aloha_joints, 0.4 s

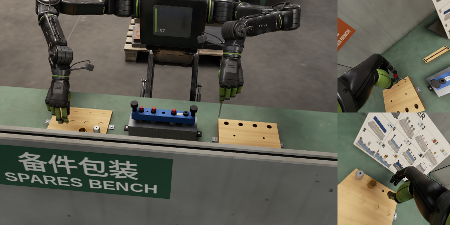R joints 112 62 -119 95 76 -49 40, 564 -349 899, 0 0 -100, 100 1 0, 25, tips 15 27 125, 24 67 125, 6 67 125, -10 40 66, -22 39 59. L joints 118 45 -101 95 82 -73 53, 561 204 1046, 0 0 -100, -100 -1 0, 1, tips 14 -34 124, 17 -56 126, 7 -44 70, -10 -40 62, -20 -38 56. Torso joints 333. Base. Camera 1545 74 1869, -73 -3 -68, -8 100 4
[2.062, 0.778, -1.770, 1.659, 1.429, -1.279, 0.919, 0.01, 0.014, -0.034, 0.124, 0.017, -0.056, 0.126, 0.007, -0.044, 0.070, -0.010, -0.040, 0.062, -0.020, -0.038, 0.056, 1.950, 1.078, -2.075, 1.655, 1.333, -0.850, 0.690, 0.26, 0.015, 0.027, 0.125, 0.024, 0.067, 0.125, 0.006, 0.067, 0.125, -0.010, 0.040, 0.066, -0.022, 0.039, 0.059, 0.333, 0.000, 0.000, 0.000]

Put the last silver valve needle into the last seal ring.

[2.107, 0.611, -1.763, 1.782, 1.444, -1.349, 1.199, 0.00, 0.016, -0.045, 0.121, 0.018, -0.045, 0.122, 0.007, -0.044, 0.070, -0.010, -0.040, 0.062, -0.019, -0.038, 0.056, 1.951, 1.078, -2.075, 1.655, 1.334, -0.850, 0.689, 0.27, 0.015, 0.026, 0.125, 0.024, 0.067, 0.125, 0.006, 0.067, 0.125, -0.010, 0.040, 0.066, -0.021, 0.039, 0.059, 0.333, 0.000, 0.000, 0.000]
